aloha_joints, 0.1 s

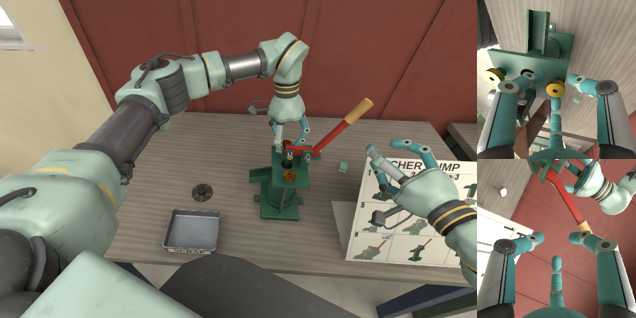R joints 71 55 -93 132 -7 -45 104, 531 -89 315, 77 63 -12, 9 8 99, 46, tips 0 -31 147, 27 15 146, -27 16 146. L joints 84 24 -83 70 -121 109 68, 583 122 209, -10 -17 -98, 52 83 -20, 42, tips 0 29 147, 25 -14 147, -25 -14 146. Torso joints 460. Base. Head 26 48. Camera 98 34 674, 60 29 -75, 44 -90 0
[1.469, 0.422, -1.446, 1.220, -2.106, 1.900, 1.191, 0.29, 0.000, 0.029, 0.147, 0.025, -0.014, 0.147, -0.025, -0.014, 0.146, 1.237, 0.965, -1.625, 2.297, -0.121, -0.778, 1.810, 0.32, 0.000, -0.031, 0.147, 0.027, 0.015, 0.146, -0.027, 0.016, 0.146, 0.460, 0.000, 0.000, 0.000, 0.454, 0.837]

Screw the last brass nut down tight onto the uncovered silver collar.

[1.470, 0.421, -1.446, 1.219, -2.106, 1.901, 1.191, 0.28, 0.000, 0.026, 0.147, 0.023, -0.013, 0.147, -0.023, -0.013, 0.146, 1.237, 0.965, -1.625, 2.297, -0.121, -0.778, 1.810, 0.33, 0.000, -0.031, 0.147, 0.027, 0.015, 0.146, -0.027, 0.016, 0.147, 0.460, 0.000, 0.000, 0.000, 0.454, 0.837]
